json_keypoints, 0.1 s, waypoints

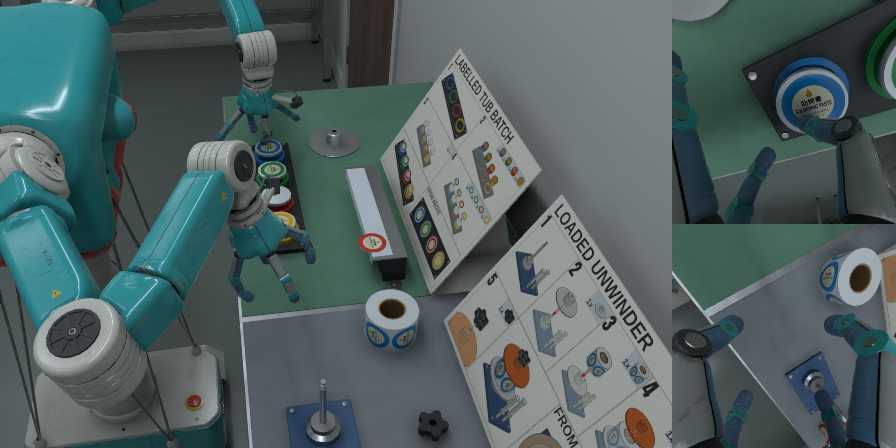R 383 -349 157, 31 -6 -95, 29 -95 15, 93, tips 0 -53 123, 53 0 123, 0 53 123, -53 0 123. L 395 201 54, -4 10 -99, 35 -93 -10, 32, tips 0 25 124, 96 0 109, 0 -20 123, -96 0 109. Base. Camera 332 -1064 883, 14 74 -66, 98 -18 2
{"right": {"points": [346.3, -341.9, 270.8, 367.1, -296.0, 148.2, 399.6, -402.6, 165.7], "thumb": [0.0, -53.3, 123.2], "index": [53.2, 0.0, 123.1], "middle": [0.0, 52.9, 123.1], "ring": [-53.2, 0.0, 123.0]}, "left": {"points": [399.1, 189.9, 173.1, 403.8, 177.1, 51.0, 385.7, 225.7, 56.4], "thumb": [0.0, 25.3, 123.8], "index": [95.8, 0.0, 108.8], "middle": [0.0, -20.3, 122.9], "ring": [-95.9, 0.0, 108.5]}, "base": [0.0, 0.0, 0.000]}

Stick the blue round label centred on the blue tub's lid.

{"right": {"points": [346.8, -342.2, 270.7, 367.4, -295.6, 148.2, 400.0, -402.6, 165.2], "thumb": [0.0, -53.5, 123.1], "index": [53.5, 0.0, 123.1], "middle": [0.0, 53.2, 123.1], "ring": [-53.5, 0.0, 123.0]}, "left": {"points": [398.9, 191.6, 168.8, 401.9, 182.2, 47.3, 386.7, 222.8, 51.6], "thumb": [0.0, 16.3, 121.8], "index": [95.1, 0.0, 109.2], "middle": [0.0, -20.1, 122.9], "ring": [-96.2, 0.0, 108.2]}, "base": [0.0, 0.1, 0.000]}
